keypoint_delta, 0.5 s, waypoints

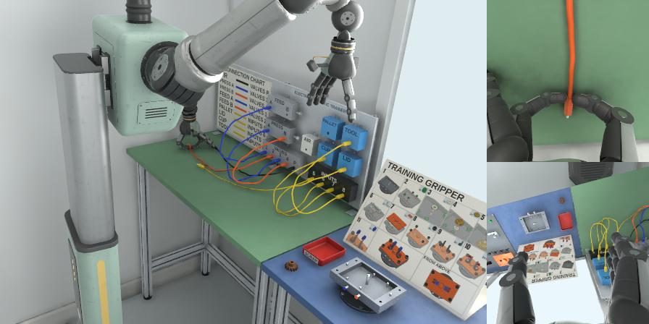R 263 370 1165, 0 100 0, -48 0 88, 126, tips 0 -75 145, 23 74 147, 0 74 147, -23 74 147. L -190 847 1921, 4 100 8, -95 6 -30, 6, tips 0 15 127, 23 -103 129, 0 -9 130, -23 -103 129. Base. Camera 1707, 3 42 91, 100 -6 0

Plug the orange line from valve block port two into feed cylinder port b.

R500500501t500500500i500500500m500500500 L501504500505499501494499497t500485492i500506505m500524482r500512509 B500500500
